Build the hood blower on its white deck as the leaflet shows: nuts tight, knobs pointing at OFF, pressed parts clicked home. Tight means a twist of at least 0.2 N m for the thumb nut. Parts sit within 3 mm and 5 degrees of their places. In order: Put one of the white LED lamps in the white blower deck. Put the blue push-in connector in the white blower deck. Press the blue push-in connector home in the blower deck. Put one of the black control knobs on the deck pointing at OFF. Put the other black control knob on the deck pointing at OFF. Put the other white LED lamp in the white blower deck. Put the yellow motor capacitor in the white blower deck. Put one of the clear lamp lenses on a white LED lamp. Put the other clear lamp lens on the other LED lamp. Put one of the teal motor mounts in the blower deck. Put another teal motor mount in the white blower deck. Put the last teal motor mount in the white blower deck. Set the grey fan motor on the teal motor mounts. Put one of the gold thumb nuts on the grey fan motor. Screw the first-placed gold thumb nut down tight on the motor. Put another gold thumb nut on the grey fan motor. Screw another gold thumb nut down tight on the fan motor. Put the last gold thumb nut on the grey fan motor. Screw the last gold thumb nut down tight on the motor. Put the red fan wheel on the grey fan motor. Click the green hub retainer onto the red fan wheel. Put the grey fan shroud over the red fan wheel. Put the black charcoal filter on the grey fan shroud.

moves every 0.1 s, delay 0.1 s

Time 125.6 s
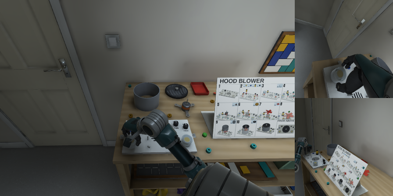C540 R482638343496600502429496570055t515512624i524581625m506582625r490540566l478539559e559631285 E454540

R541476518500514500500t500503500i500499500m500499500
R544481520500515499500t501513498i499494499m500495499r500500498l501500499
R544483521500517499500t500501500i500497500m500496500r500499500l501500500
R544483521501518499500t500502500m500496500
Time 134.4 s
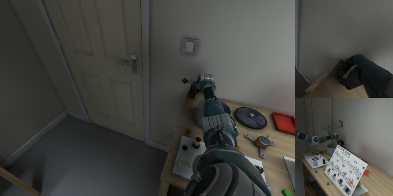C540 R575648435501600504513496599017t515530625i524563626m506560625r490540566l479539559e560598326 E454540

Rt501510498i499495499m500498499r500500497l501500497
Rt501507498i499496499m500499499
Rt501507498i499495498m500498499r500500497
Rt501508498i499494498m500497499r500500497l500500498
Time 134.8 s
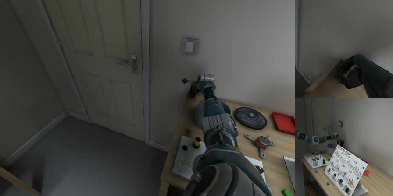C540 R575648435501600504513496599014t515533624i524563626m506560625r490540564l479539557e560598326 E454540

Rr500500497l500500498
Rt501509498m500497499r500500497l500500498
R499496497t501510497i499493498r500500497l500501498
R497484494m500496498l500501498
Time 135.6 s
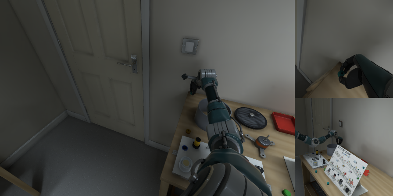C540 R571637429501600505513495599013t515533624i524562625m506560624r490541557l478541552e565601321 E454540

R477486453
R479491451r500501499
R480493451499500500500r500502499
R481495450
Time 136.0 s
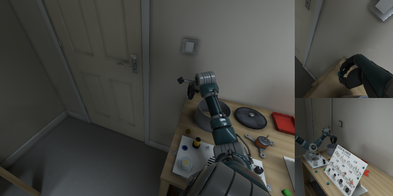C540 R562632409501600505513495599012t515533624i524562625m506560624r490542556l478542551e570612308 E454540

R482496449
R482497449
R482498450
R482498452e502512470
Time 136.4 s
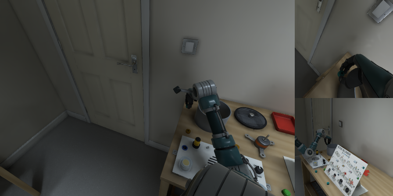C540 R554630389501600505513495599012t515533624i524562626m506560624r490543556l478542551e571621294 E454540

R484498456
R486498462499500500500
R488499469
R491500476
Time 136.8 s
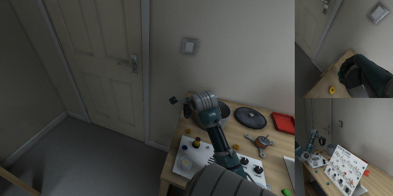C540 R548629372501600505513495599012t515533624i524562625m506560624r490543556l478542551e571626282 E454540

R493500483
R496499491
hold
R499500499
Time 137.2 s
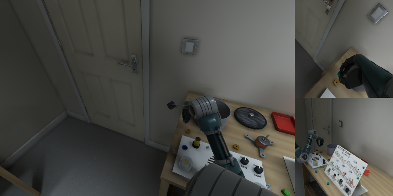C540 R546629366501600504513496599012t515533624i524562625m506560624r490543556l478542551e570628277 E454540

hold
hold
hold
R499500500
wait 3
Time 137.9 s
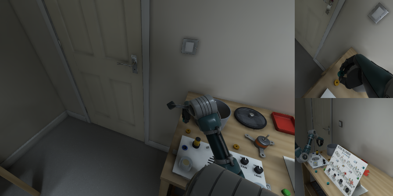C540 R546629366501600504513496599012t515533624i524562626m506560624r490543556l478542551e570628277 E454540

Rt503513496i498491497 B500501497
B501504490
B503508480
B506512468
Rt502513496m500496499 B508515458
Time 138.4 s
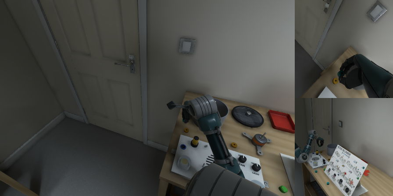C540 R546629366501600504513496599012t515533624i524562625m506559624r490543556l478542551e570628277 E454540

B510519449
B511522441
B512524433
B513526427
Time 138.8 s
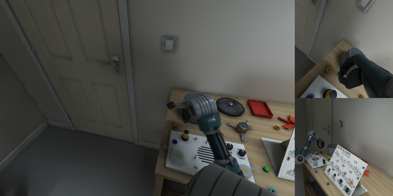C540 R546629366501600504513496599012t515533624i524562625m506559625r490543556l478542551e570628277 E454540

B514527423
B515528421
B516529420
R499500500 B516529419
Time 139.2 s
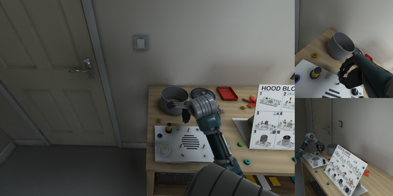C540 R546629366501600504513496599012t515533624i524562625m506559625r490543556l478542551e570628277 E454540

B515528421
B514527424
B513525429
B512523435
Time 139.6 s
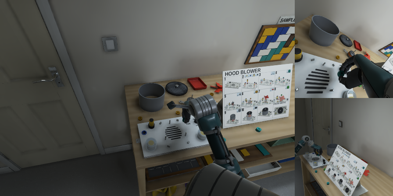C540 R546629366501600504513496599012t515533624i524562625m506559625r490543556l478542551e570628277 E454540

B511521443
B509518452
B507514461
B505510471
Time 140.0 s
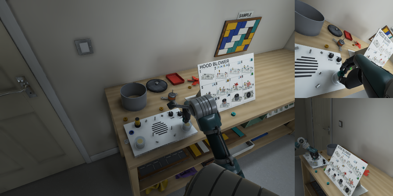C540 R546629366501600504513496599012t515533624i524562625m506559625r490543556l478542551e571628277 E454540

B503507482
hold
hold
hold
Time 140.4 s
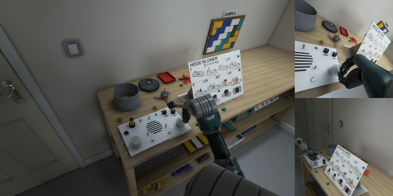C540 R546629366501600504513496599012t515533624i524562625m506559625r490543556l478542551e571628277 E454540

hold
hold
R486500499500503500500
R473501499500506501500
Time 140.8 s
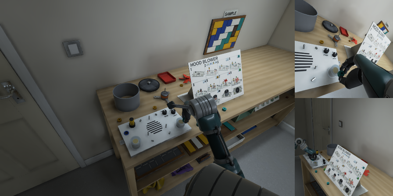C540 R546629366501600504513496599012t515533624i524562625m506559625r490543556l478542551e570628277 E454540

R467503500501508501500
R467505502501508501500
R471507502500508501500
R477507502500506501500
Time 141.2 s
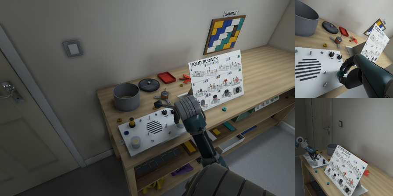C540 R533630366500600505523495597012t515533624i524562625m506559625r490543556l478542551e564630282 E454540

R483506502500504501500
R487504501500503501500
R493502500
Rt501513496m499496498
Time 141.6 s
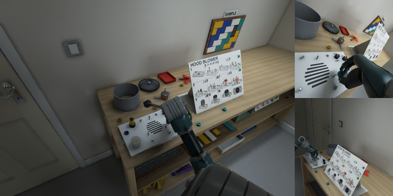C540 R525633367499600505530496595012t515533624i524562625m506559625r490543556l478542551e558632285 E454540

hold
hold
R499501498501500500500
R498503498
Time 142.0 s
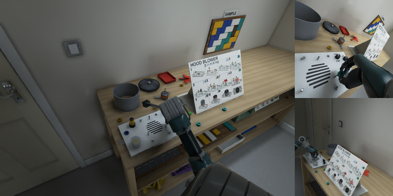C540 R525633368499600505530496595012t515533624i524562625m506559625r490543556l478542551e557632285 E454540

R498504498
R499504498
R499504498
R499504499
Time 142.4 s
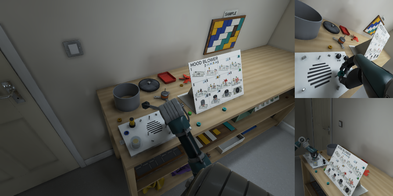C540 R524635367499600505530495595012t515533624i524562625m506559625r490543556l478542551e557633283 E454540

R500505499
R500505499
R500505499
R500505498501500500500
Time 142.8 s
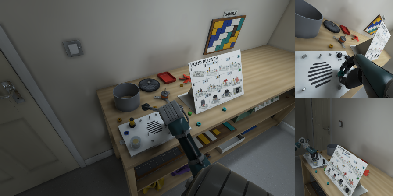C540 R524637367499600505530495595012t515533624i524562625m506559625r490543556l478542551e557633282 E454540

R500505498
R500505498
R500505499
R500505499
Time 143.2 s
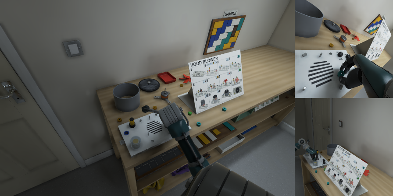C540 R524639367499600506530495595012t515533624i524562625m506559625r490543556l478542551e557633280 E454540

R500499499
hold
hold
hold
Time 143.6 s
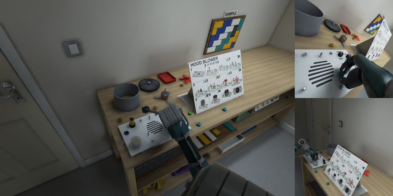C540 R524640367499600506530495595012t515533624i524562625m506559625r490543556l478542551e557634280 E454540

hold
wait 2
R500501499
R500503499
R499504499
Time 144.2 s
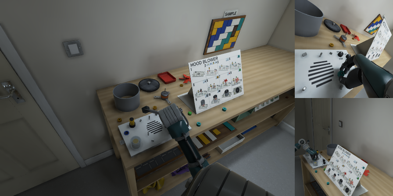C540 R524640367499600506530494595012t515533624i524562625m506559625r490543556l478542551e557634280 E454540

R499504499500500499500
R500504499
R500505499
R500505499
